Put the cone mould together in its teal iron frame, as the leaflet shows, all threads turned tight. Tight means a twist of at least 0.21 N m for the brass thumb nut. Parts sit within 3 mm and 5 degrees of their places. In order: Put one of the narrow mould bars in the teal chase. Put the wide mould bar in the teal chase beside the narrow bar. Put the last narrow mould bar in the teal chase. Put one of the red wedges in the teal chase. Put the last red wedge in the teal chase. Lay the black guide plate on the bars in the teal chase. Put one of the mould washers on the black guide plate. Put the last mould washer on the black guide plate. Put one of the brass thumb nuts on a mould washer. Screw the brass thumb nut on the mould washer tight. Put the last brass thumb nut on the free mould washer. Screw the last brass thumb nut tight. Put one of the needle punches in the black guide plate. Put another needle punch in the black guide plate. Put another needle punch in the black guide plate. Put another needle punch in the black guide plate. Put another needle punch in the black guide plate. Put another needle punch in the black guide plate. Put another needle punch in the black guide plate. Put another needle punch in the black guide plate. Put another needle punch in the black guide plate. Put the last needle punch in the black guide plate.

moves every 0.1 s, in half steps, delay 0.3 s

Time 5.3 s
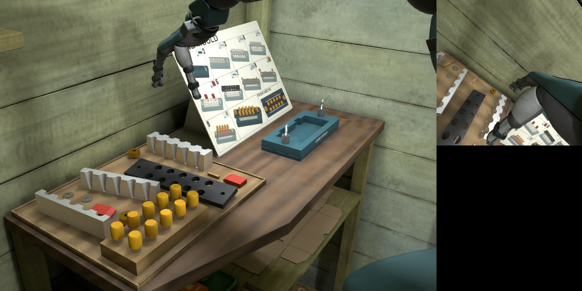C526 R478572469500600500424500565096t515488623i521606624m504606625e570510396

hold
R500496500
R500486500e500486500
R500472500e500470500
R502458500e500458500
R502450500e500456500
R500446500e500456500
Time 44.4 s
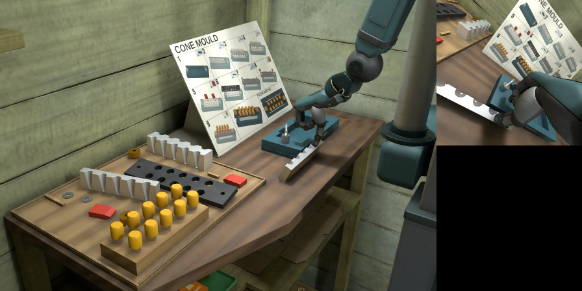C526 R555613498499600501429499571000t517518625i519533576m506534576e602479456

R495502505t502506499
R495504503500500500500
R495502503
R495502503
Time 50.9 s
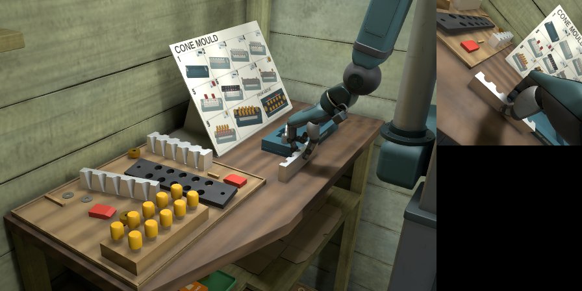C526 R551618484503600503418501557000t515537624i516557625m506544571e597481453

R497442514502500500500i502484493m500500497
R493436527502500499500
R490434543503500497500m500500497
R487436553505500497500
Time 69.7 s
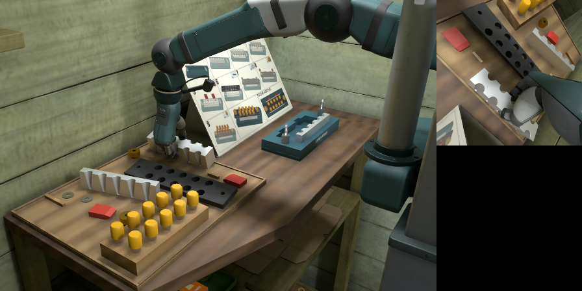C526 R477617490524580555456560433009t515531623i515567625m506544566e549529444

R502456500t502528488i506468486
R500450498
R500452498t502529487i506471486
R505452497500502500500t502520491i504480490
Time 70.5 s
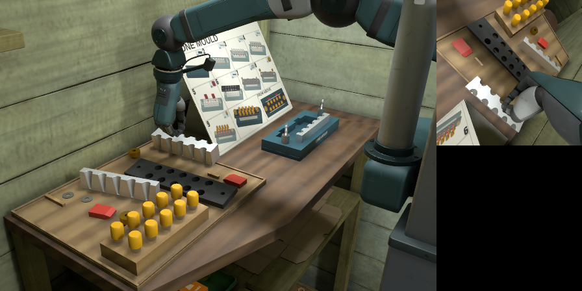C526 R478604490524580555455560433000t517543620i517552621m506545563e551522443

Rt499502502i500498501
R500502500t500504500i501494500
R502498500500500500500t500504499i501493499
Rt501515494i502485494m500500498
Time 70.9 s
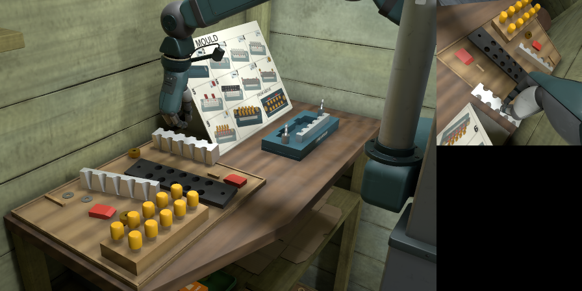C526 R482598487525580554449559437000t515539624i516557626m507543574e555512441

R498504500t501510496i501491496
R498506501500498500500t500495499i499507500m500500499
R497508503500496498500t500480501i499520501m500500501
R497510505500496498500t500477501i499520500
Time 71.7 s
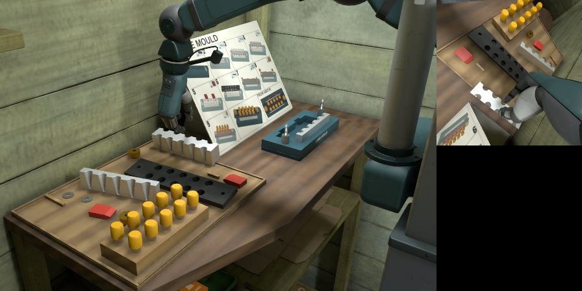C526 R481600488525580555450559436013t515528625i515568626m507544574e554514441

R495510505
R497510505500496498500
R497508505500496498500
R497510505500496498500
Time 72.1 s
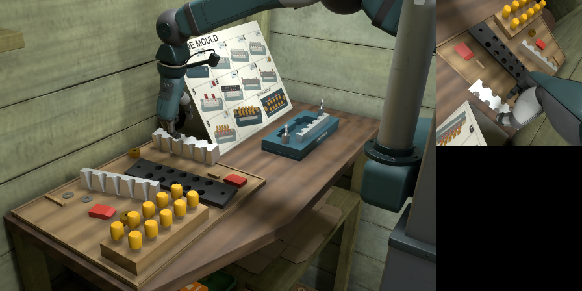C526 R480602490524580555453559434023t515520624i515574625m507544574e553518442

R495506503
R498504501500498500500
R500504502
hold
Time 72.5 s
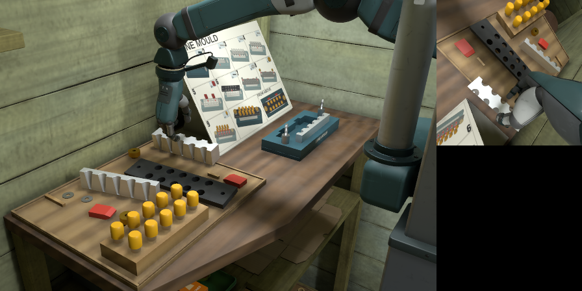C526 R479605491523580556456560433023t515520624i515574625m507544574e552521443

R500500500
hold
hold
hold
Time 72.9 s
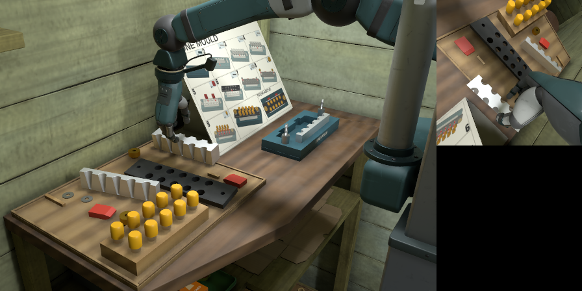C526 R478605491523580556457560433023t515520624i515574625m507544574e551522443

R501518502
R505534505
R505536505
R503528505
R503526503
R503524503
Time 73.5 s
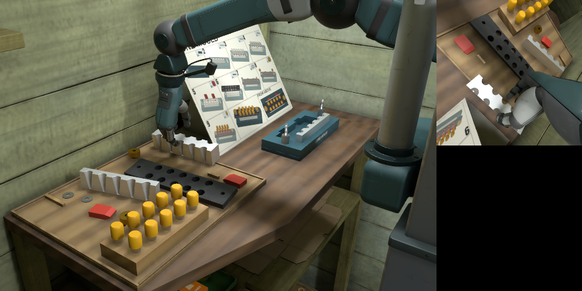C526 R479609491523580556457560433023t515520624i515574625m507544574e551524444

R502522500
R499516498
R498508493
R494500490
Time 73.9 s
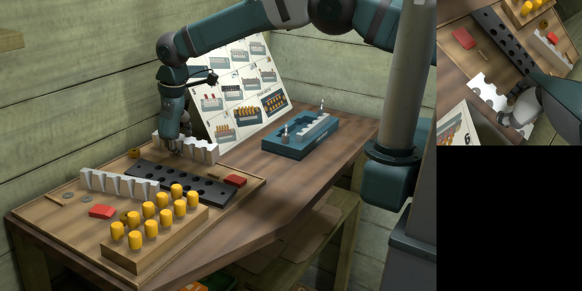C526 R479615492523580556457560433023t515520624i515574625m507544574e551527445

R495496488
R495496488t501501501
R494496490
R492496490
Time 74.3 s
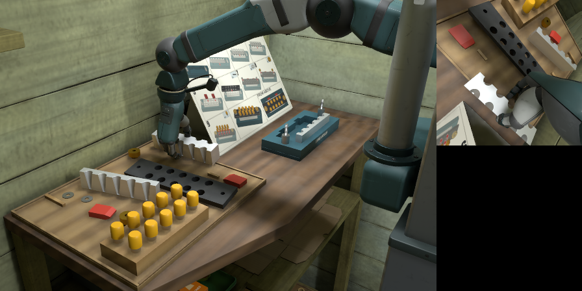C526 R479617491523580556457560433024t515520624i515574625m507544574e550528444

hold
Rt500503500
hold
Rt500503499
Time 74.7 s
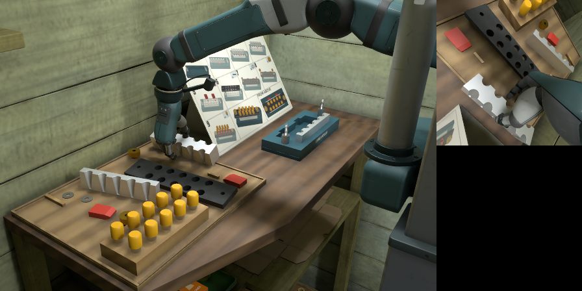C526 R477616489523580556457560433025t515519625i515574625m507544574e550528443

Rt500503499i500495500
hold
Rt500501500i500495500
Ri500495500
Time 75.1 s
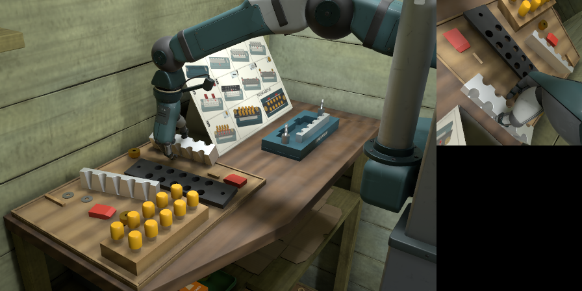C526 R477616489523580556457560432024t515520625i515574625m507544574e549528443

Ri500495500
Ri500495500
Rt500501500i500495500
Ri500495500
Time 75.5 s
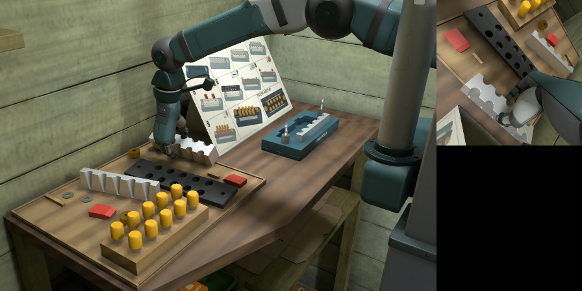C526 R477616489523580556457560432020t515520625i515568625m507544574e549528443

Rt500501500i500495500
Ri500494500
Ri501494500
Ri501494500
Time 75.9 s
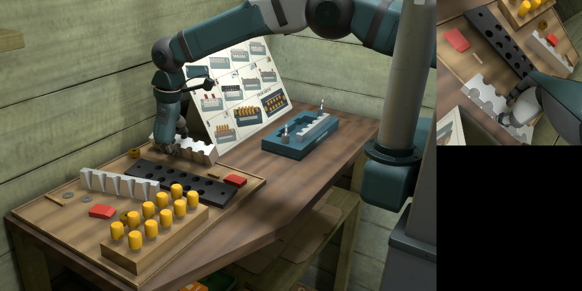C526 R477616489523580556457560432018t515520625i516562626m507544574e549528443

Ri501494500
Rt501510498i501494497
Rt501519496i502486493m500500497
Rt501523494i503483491
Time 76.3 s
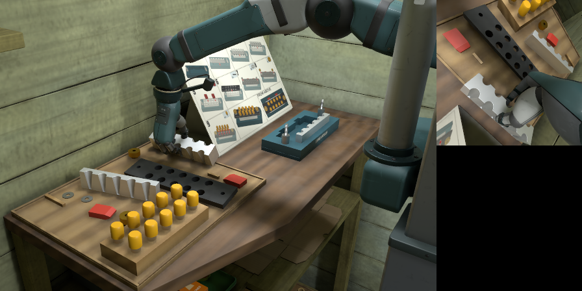C526 R477616489523580556457560432015t515520625i516555626m507544574e549528443

Rt501517496i503487494m500500497
Rt501519495i503484492m500500497
Rt501523494i502480490m500500497
Rt501526492i502477488m500500497
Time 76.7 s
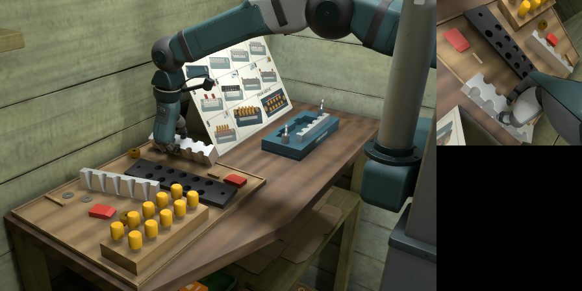C526 R477616489523580556457560433009t515524624i517552624m507544572e549528443

R502500499t502530490i504474486m500500497
Rt503533488i505472483m500500497
Rt504534487i506470481m500500497
Rm500500497
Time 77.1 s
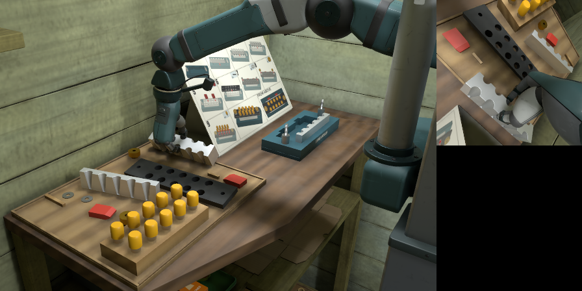C526 R477616489523580556456560433008t515524624i517551624m507544568e549528443

Ri506470482m500501498
hold
hold
hold
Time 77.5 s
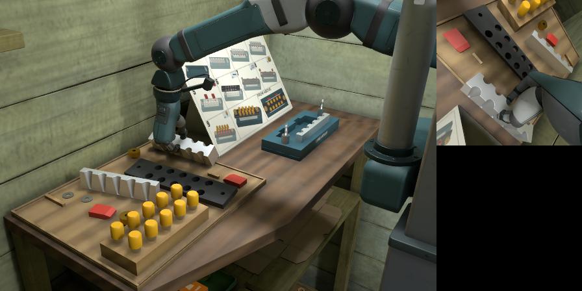C526 R477616489523580556457560433008t515525624i517551624m507544565e549528443

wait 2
R500498498
R500496498
R502494500
R502490500
R500488500
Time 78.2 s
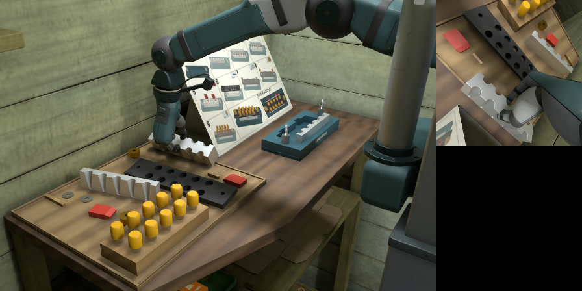C526 R477616489523580556457560432008t515525624i517552625m507545564e549528443

R498486500500500500500
hold
hold
R502494499
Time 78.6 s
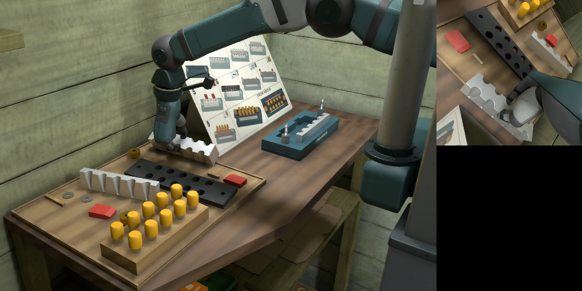C526 R477615489523580556457560432007t515526624i517552625m507545564e550527443

hold
R500494498
hold
hold
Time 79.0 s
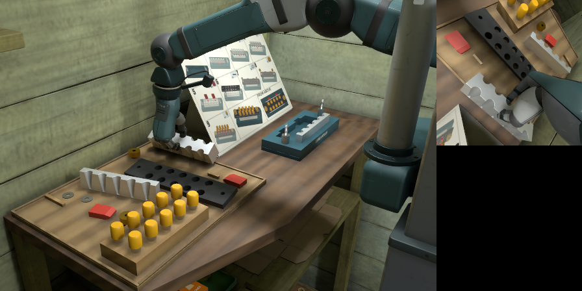C526 R477614489523580556457560432007t515526624i517552625m507545564e550527443

R502478500
R502458499
R505446495
R513446491501504502500
R533452475503514505500
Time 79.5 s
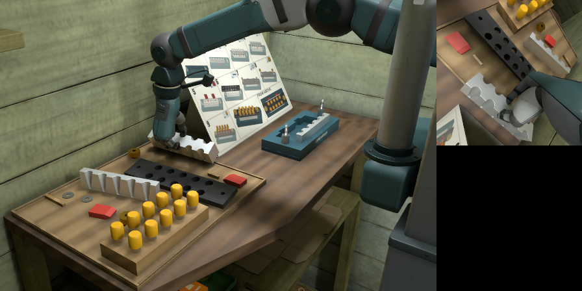C526 R477613489523580556457560432007t515526624i517552625m507545564e550526443

R559460459502526509500
R579470443501534513500
R591480435501536515500
R594486432500538516500
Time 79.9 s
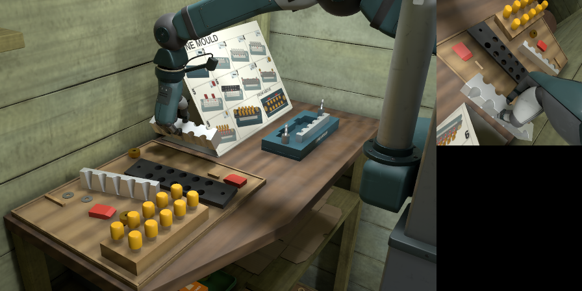C526 R480603487524580555453559435007t515526624i517552625m507545564e554515441

R596486433498538516500
R596486433498538516500
R595486438496540518500
R592484467495550519500
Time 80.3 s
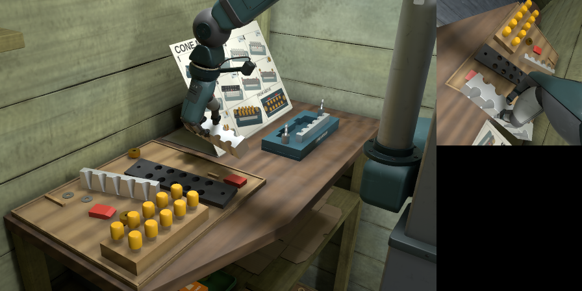C526 R498599474528582549432553450007t515526624i517552625m507545564e568492433

R587484504493558521500
R571484554493566521500
R554486593493568521500
R545486614495568519500
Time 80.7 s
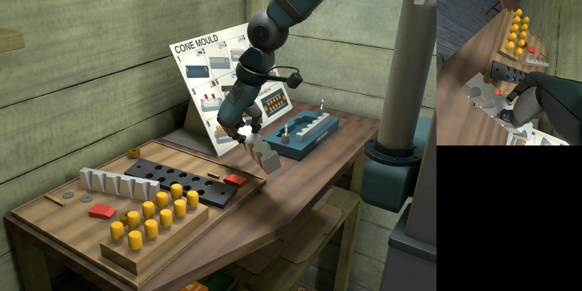C526 R518597462529588538413541473007t515526624i517552625m507545564e584477425

R544486617497566522500
R545484614497562522500
R544484607497558520500
R537488587498544516500
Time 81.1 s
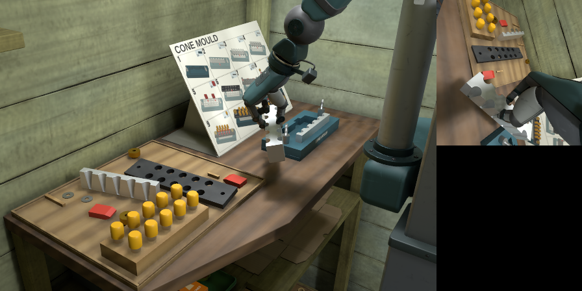C526 R530595476529594519405526517007t515526624i517552625m507545564e593474428

R526492562502530511500
R516494535501514504500
hold
R503496505502500500500
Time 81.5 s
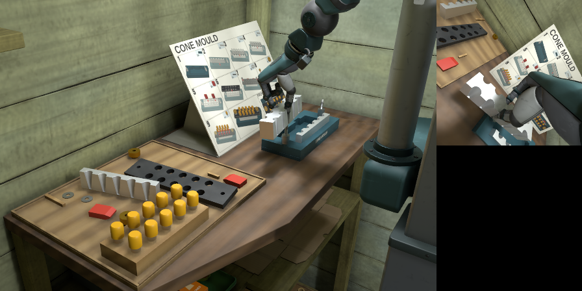C526 R537593496519598506417513554007t515526624i517552625m507545564e596475434

hold
hold
hold
hold
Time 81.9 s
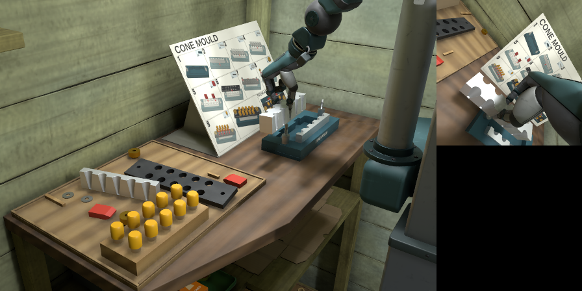C526 R539593501517598505420511559007t515526624i517552625m507545564e597476436

B503500500
B513500500
B528500500
B542500500
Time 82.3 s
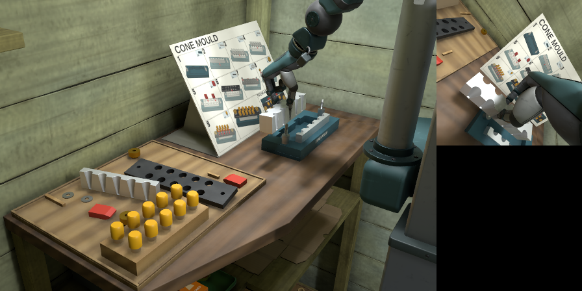C526 R539593501517598506420510559007t515526624i517552625m507545564e597476436

R503496503 B553500501
B559500501
B561500501
B559500500
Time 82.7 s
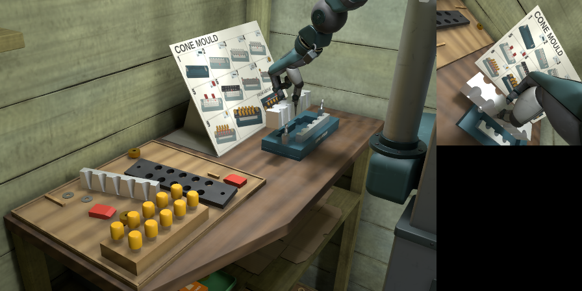C526 R545593509517598506420510559007t515526624i517552625m507545564e603476444

B554500501
B545500501
B532500500
B517500500
